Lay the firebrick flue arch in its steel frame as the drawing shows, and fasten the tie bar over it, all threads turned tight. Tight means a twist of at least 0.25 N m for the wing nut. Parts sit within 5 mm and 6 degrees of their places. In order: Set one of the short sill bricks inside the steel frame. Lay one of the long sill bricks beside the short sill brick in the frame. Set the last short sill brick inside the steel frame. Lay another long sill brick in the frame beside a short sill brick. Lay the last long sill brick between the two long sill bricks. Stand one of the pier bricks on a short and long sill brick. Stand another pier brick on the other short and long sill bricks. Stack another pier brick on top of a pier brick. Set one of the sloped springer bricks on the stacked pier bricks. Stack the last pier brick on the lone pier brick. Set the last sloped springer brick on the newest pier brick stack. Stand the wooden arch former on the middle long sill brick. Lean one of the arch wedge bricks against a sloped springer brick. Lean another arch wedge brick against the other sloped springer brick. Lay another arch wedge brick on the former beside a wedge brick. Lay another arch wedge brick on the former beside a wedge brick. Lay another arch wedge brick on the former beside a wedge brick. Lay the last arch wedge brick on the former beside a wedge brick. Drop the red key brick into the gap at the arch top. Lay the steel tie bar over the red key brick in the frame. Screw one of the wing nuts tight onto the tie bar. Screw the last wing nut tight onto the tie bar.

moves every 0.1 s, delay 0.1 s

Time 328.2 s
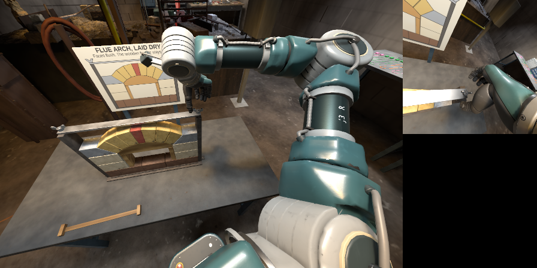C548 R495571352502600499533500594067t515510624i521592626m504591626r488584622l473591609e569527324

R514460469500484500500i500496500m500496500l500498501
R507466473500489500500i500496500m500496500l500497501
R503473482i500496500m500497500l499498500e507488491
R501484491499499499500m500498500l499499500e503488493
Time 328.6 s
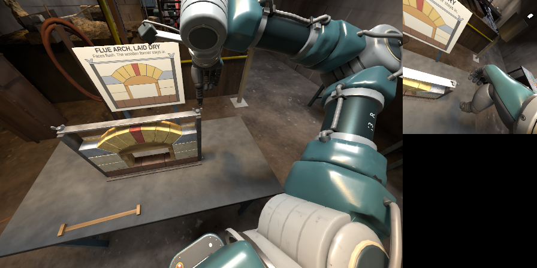C548 R500555342501600500511500599063t515509624i521587625m504587626r488585621l473590609e578525318

R500493496l500499500e502496497
Re501502500
hold
hold
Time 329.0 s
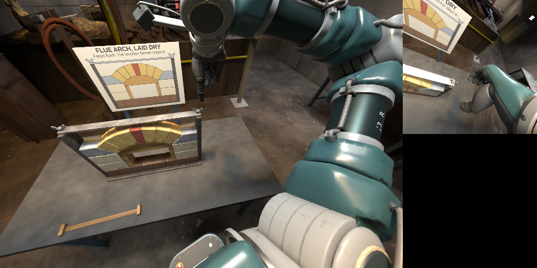C548 R501551339502600499510501599061t515509624i521584625m504585626r488585621l472588609e578522317

hold
hold
hold
hold
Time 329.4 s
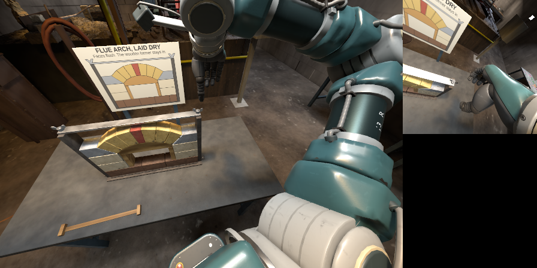C548 R501551339502600499510501599061t515509624i521584625m504585626r488585621l473587609e578522317

hold
hold
hold
hold
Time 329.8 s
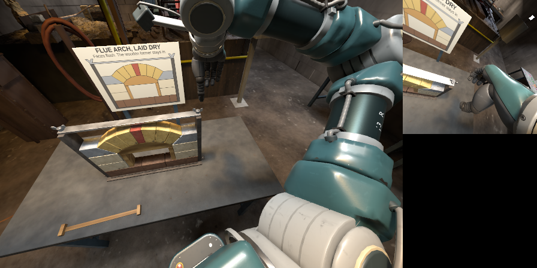C548 R501551339502600499510501599061t515509624i521584625m504585626r488585621l473587609e578522317

done
